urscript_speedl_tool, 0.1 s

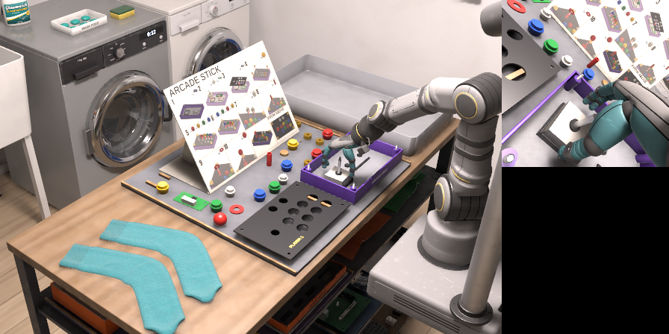R 244 958 1433, 0 100 -2, -80 1 60, 69, tips 13 -1 104, 18 80 105, 3 80 105. Base. Camera 1023, 0 55 83, 100 -1 0

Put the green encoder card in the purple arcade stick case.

speedl(in_tool([0.002, -0.003, -0.165, 0.00, 0.00, 0.00]), a=5)
rq_move(39)
set_thumb([0.000, 0.000, 0.000])
set_index([0.000, 0.000, 0.000])
set_middle([0.000, 0.000, 0.000])
set_base([0.000, 0.000, 0.00])
